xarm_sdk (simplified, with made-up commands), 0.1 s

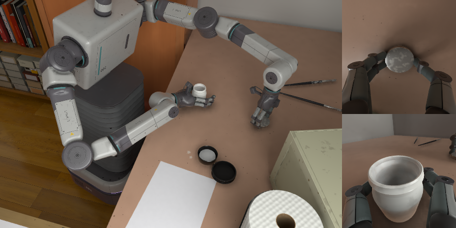R 535 129 846, 46 86 -22, 88 -47 0, 65, tips 0 -42 146, 12 41 146, -12 40 147. L 797 118 838, 0 0 -100, 26 96 0, 57, tips 0 39 145, 12 -34 147, -12 -34 147. Camera 919 -801 1728, -36 60 -71, 85 53 1
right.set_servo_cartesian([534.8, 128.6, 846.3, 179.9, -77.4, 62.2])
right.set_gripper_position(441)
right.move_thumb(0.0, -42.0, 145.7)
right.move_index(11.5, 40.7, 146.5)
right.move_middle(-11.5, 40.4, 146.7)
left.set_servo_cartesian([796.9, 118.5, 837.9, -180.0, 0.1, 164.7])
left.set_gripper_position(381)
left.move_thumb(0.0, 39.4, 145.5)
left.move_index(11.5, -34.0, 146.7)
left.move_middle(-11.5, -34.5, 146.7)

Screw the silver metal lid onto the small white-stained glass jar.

right.set_servo_cartesian([535.8, 132.0, 845.8, 180.0, -77.5, 62.1])
right.set_gripper_position(373)
right.move_thumb(0.0, -37.1, 145.7)
right.move_index(11.5, 35.8, 146.5)
right.move_middle(-11.5, 35.4, 146.7)
left.set_servo_cartesian([797.2, 118.3, 842.8, -180.0, 0.1, 164.7])
left.set_gripper_position(281)
left.move_thumb(0.0, 27.4, 143.5)
left.move_index(11.5, -24.5, 145.5)
left.move_middle(-11.5, -24.9, 145.5)
